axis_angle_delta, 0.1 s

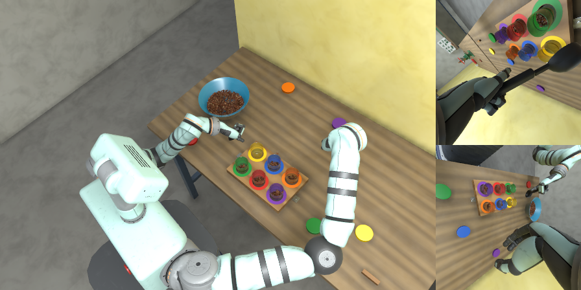R 618 -215 328, 61 -20 -77, -23 88 -41, 26, tips 13 20 104, 17 59 105, 4 59 105. L 519 119 242, 97 13 -23, -4 94 35, 0, tips 55 -80 66, 19 -34 51, 4 -35 46. Base. Camera 58 -500 1292, 26 49 -83, 76 -63 -13

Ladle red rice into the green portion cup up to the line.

right position: 0.0 0.0 0.0; rotation: -0.99 -0.05 -0.11 0.1; gripper: 2.6; thumb: 0.0 0.0 0.0; middle: 0.0 0.0 0.0
left position: 2.8 7.1 0.2; rotation: -0.55 0.08 0.83 7.3; thumb: -0.1 0.0 0.1; index: 0.1 -0.2 -0.3; middle: 0.0 -0.4 -0.2
base: 0.0 0.0 0.0
